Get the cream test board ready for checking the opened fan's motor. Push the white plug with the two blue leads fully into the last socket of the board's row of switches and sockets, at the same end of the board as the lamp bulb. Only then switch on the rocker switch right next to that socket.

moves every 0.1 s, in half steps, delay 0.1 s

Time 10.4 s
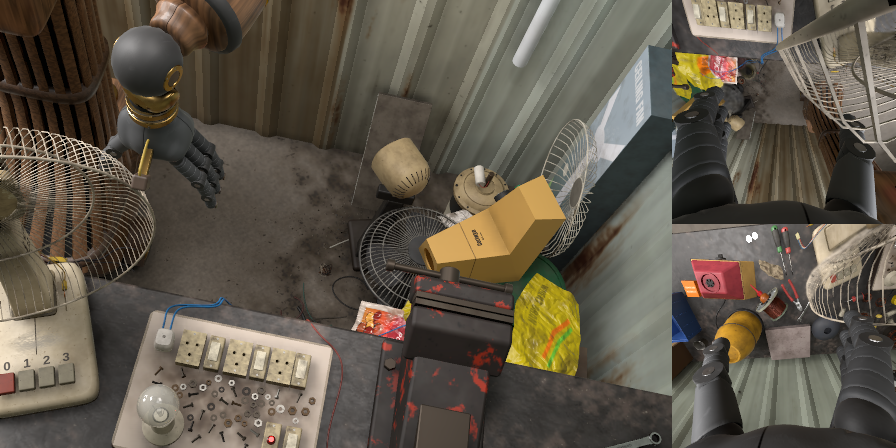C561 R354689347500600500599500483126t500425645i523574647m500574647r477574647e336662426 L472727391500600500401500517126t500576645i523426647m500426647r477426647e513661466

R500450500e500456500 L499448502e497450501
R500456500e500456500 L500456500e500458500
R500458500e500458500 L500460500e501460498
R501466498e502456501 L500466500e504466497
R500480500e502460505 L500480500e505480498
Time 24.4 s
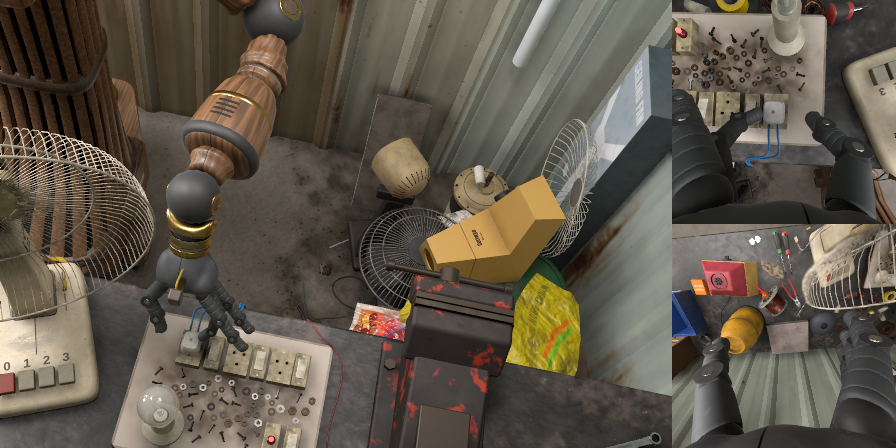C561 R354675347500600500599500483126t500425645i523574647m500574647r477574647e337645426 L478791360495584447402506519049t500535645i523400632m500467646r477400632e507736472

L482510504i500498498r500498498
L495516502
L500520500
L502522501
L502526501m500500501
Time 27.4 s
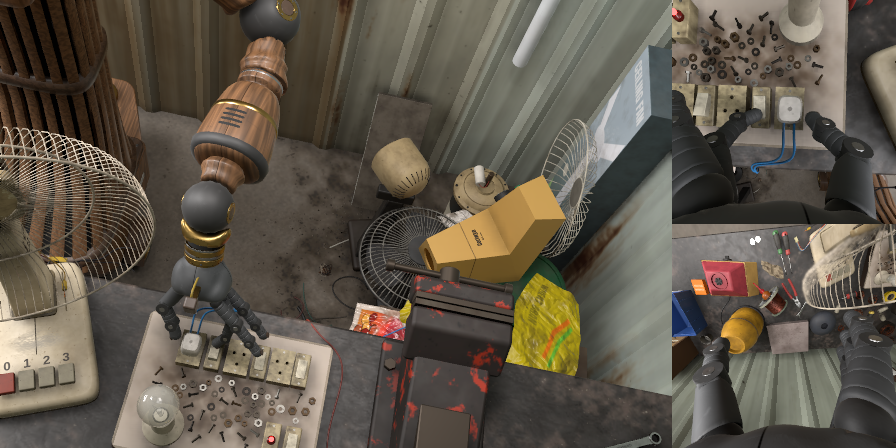C561 R354674348500600500599500483126t500425645i523574647m500574647r477574647e336646425 L484798360495584446402507519050t500535645i523397629m500466646r477397629e506738474

L500516500
L502506501
L502494501
L500482500m500502501
L500474500
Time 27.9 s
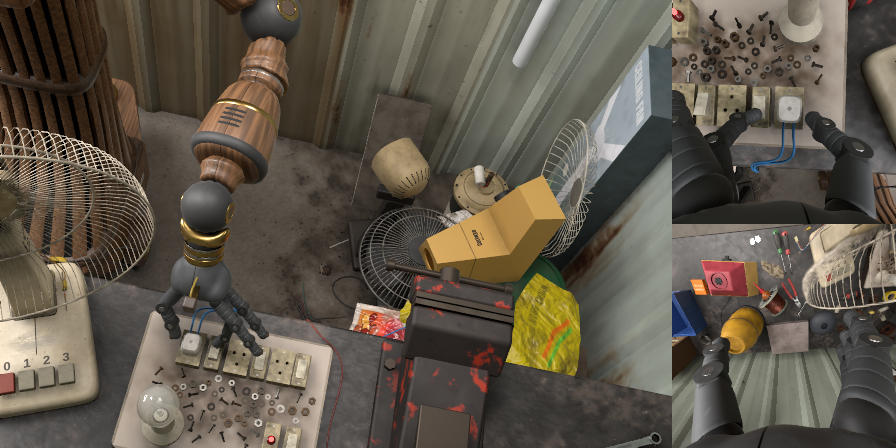C561 R354675347500600500599500483126t500425645i523574647m500574647r477574647e337645426 L484798360495584447402507519050t500535645i523397629m500467647r477397629e506737474

L499482502
L499492502m500499500
hold
hold
hold
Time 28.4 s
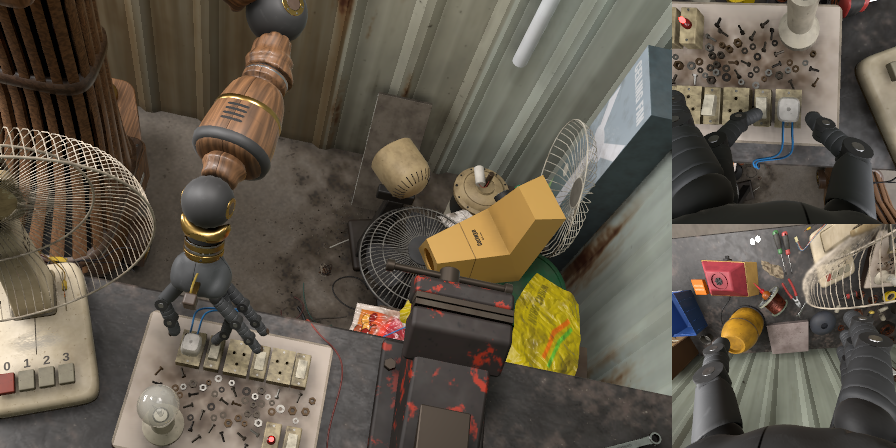C561 R354675347500600500599500483126t500425645i523574647m500574647r477574647e337645426 L484794360495584447402506519050t500535645i523397629m500467647r477397629e508734473

hold
L508484497504500500500t500509501m500492500
L519468494509498500500t500517501m500484500
L533452488512498502500t500524500m500477500
L545444483517498502500t500526499m500474499
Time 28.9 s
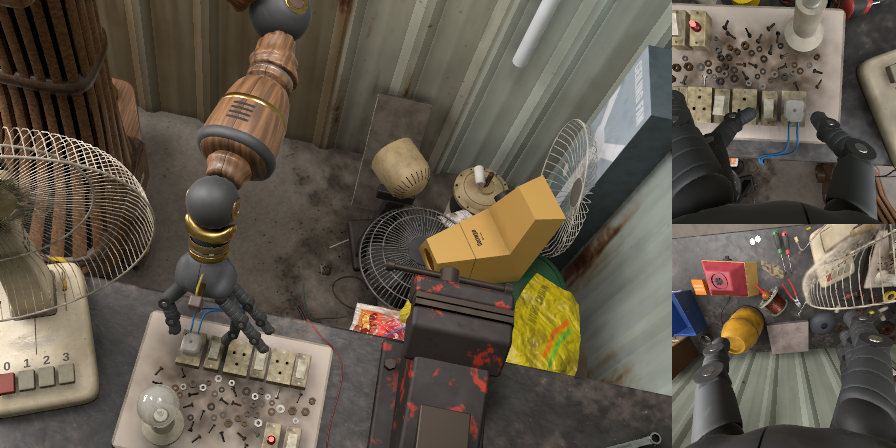C561 R354675347500600500599500483126t500425645i523574647m500574647r477574647e336645426 L487790359495587451402505519071t500545646i523397629m500456647r477397629e510731471

L549444483520498501500t500527499m500474499
L549452485517496502500
L540460487515498501500t500510500
L531468491511498501500t500505499
L520482497504498500500
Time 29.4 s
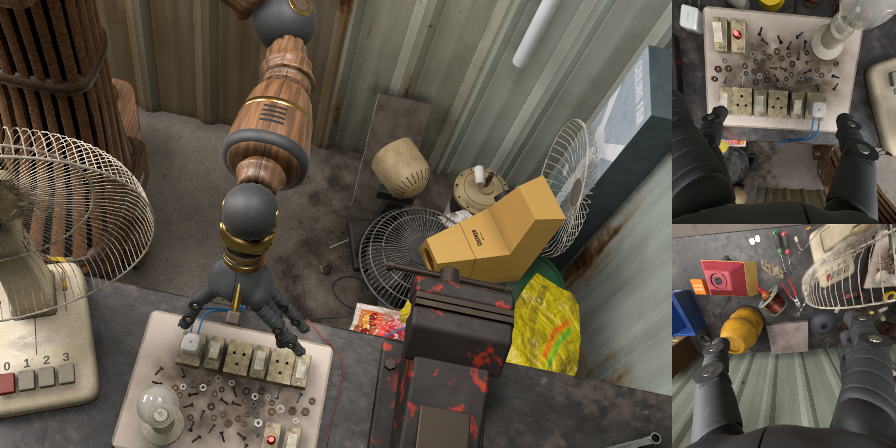C561 R354675347500600500599500483126t500425645i523574647m500574647r477574647e337645426 L500777355494593465401500517126t500574645i523397629m500426646r477397629e511725462

L505494498503500499500
L497500496t500501500
hold
R500500500
hold
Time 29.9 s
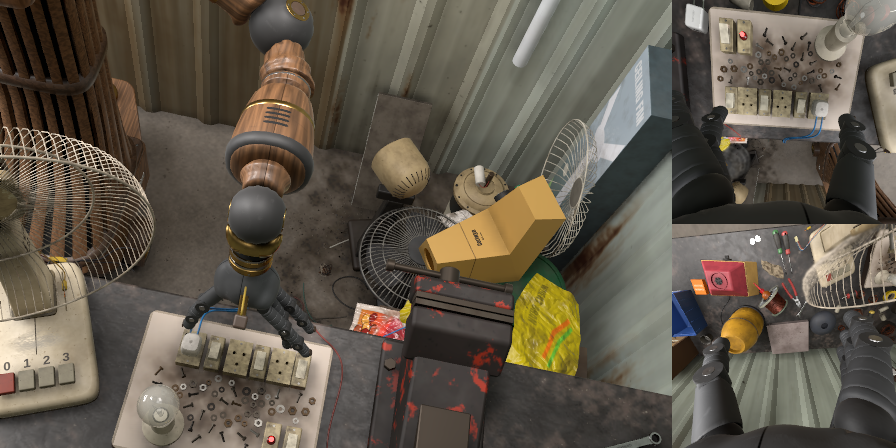C561 R354675347500600500599500483126t500425645i523574647m500574647r477574647e336645426 L501776354494594467401500517126t500576645i523397629m500426646r477397629e510726459

hold
R504498502
hold
hold
hold
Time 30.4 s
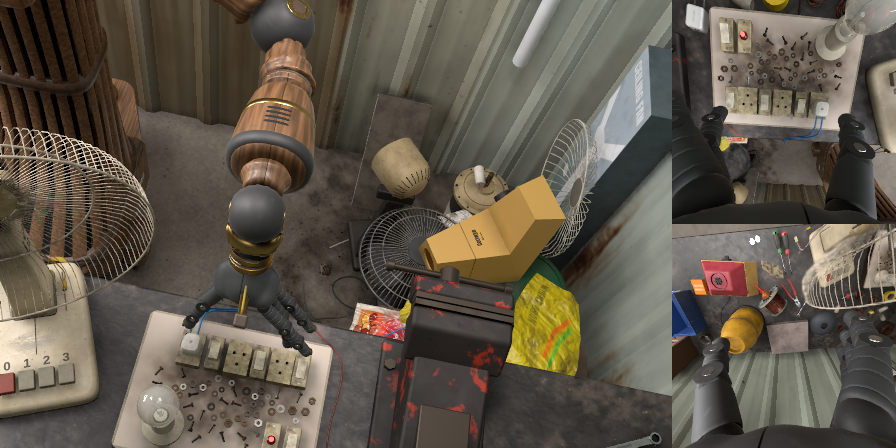C561 R354674347500600500599500483126t500425645i523574647m500574647r477574647e337646426 L501776354494594466401500517126t500576645i523397629m500426646r477397629e510725459

R499500502
hold
hold
hold
hold
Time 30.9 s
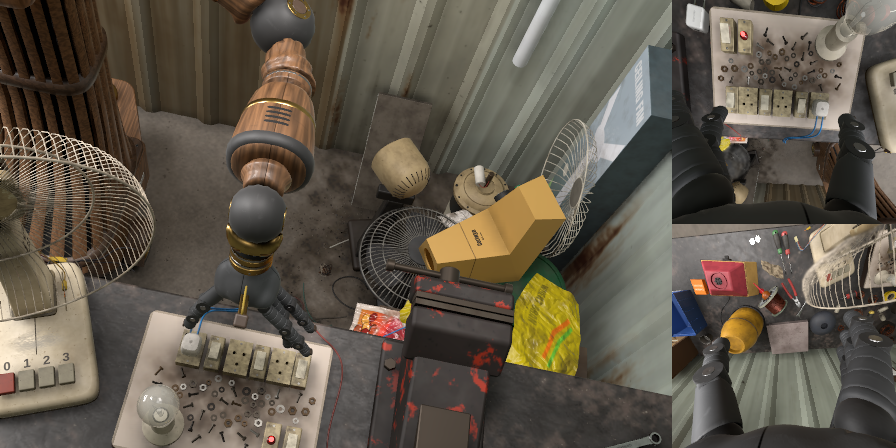C561 R354675347500600500599500483126t500425645i523574647m500574647r477574647e337645426 L501776354494594467401500517126t500576645i523397629m500426646r477397629e510725459

L499498502
hold
R500500500
hold
L502500501
hold
R501498503
hold
R497500501 L498498499
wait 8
R503496504
done
